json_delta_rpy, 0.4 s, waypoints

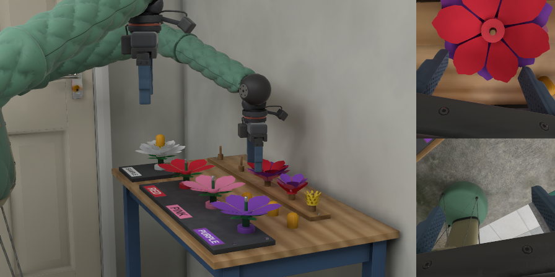R 547 -372 362, 0 0 -100, 0 -100 0, 110. L 818 155 80, 0 0 -100, 10 -99 0, 89. Camera 612 -1721 565, 4 98 -21, 100 -4 -1

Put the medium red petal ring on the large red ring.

{"right": {"position": {"x": 0.2, "y": 0.1, "z": -0.1}, "rotation": {"roll": -0.1, "pitch": 0.0, "yaw": 0.0}}, "left": {"position": {"x": 0.4, "y": 0.1, "z": 2.1}, "rotation": {"roll": -0.1, "pitch": -0.1, "yaw": 0.0}, "grip": 0.60}}
